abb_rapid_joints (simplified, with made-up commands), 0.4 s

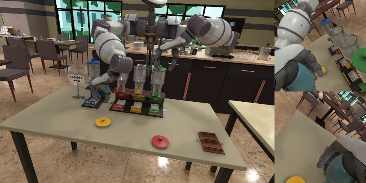R joints 112 14 -110 55 84 -109 140, 841 -178 930, -15 -1 -99, -25 -97 5, 40, tips 22 28 153, 30 88 154, 6 88 154. L joints 107 48 -76 91 116 -72 -48, 729 144 1115, -2 -5 -100, -2 100 -5, 40, tips 22 -28 154, 30 -88 155, 6 -88 154. Torso joints 482. Base. Camera 1546 116 1316, -91 -13 -41, -16 98 6
T_ROB_R: MoveAbsJ [111.9,14.3,-110.2,54.7,83.6,-109.5,140.1], v10, fine, tool0;
T_ROB_R: g_MoveTo 39.5;
T_ROB_R: Set_thumb [21.6,28.0,152.8];
T_ROB_R: Set_index [29.9,88.0,154.3];
T_ROB_R: Set_middle [5.7,87.9,154.3];
T_ROB_L: MoveAbsJ [106.6,47.5,-75.9,91.1,115.7,-72.5,-48.1], v10, fine, tool0;
T_ROB_L: g_MoveTo 39.7;
T_ROB_L: Set_thumb [21.8,-28.1,153.5];
T_ROB_L: Set_index [30.0,-88.1,154.7];
T_ROB_L: Set_middle [5.6,-88.3,154.5];
Set_torso [482.2];
Set_base [0.0,0.0,0.0];

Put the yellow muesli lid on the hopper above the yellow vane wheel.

T_ROB_R: MoveAbsJ [112.0,14.4,-110.2,55.0,83.4,-109.5,140.2], v10, fine, tool0;
T_ROB_R: g_MoveTo 39.9;
T_ROB_R: Set_thumb [21.7,28.0,152.7];
T_ROB_R: Set_middle [5.8,88.2,154.3];
T_ROB_L: MoveAbsJ [105.2,41.8,-77.7,77.2,113.0,-68.9,-50.7], v300, fine, tool0;
T_ROB_L: g_MoveTo 39.8;
T_ROB_L: Set_thumb [21.9,-28.0,153.6];
T_ROB_L: Set_index [29.9,-88.3,154.7];
T_ROB_L: Set_middle [5.5,-88.7,154.5];
Set_base [0.0,0.1,0.0];
